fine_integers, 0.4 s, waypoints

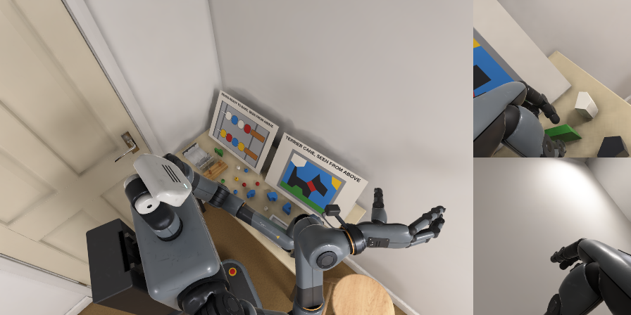R 560 -206 674, 89 44 -13, 46 -86 23, 96, tips 17 -13 122, 29 106 123, 6 107 125, -18 107 121. L 546 -16 39, 0 -1 -100, -95 -30 1, 13, tips 17 -26 123, 25 -67 125, 6 -44 75, -13 -40 67. Base. Camera 157 -317 1249, 17 56 -81, 91 -40 -9
55964,-20633,67351,-21203,-7681,-19710,9600,1683,-1271,12193,2906,10597,12349,560,10700,12461,-1797,10679,12108,54624,-1588,3875,25255,-18516,44,1271,1699,-2589,12336,2529,-6651,12460,560,-4369,7486,-1307,-3994,6687,0,0,0

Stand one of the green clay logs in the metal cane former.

55933,-20614,67370,-21200,-7683,-19714,9600,1682,-1267,12194,2905,10593,12350,560,10697,12462,-1797,10676,12109,54615,-1587,3886,25255,-18517,48,583,1700,-3138,12337,2516,-6119,12463,560,-4370,7497,-1311,-3994,6697,3,0,0
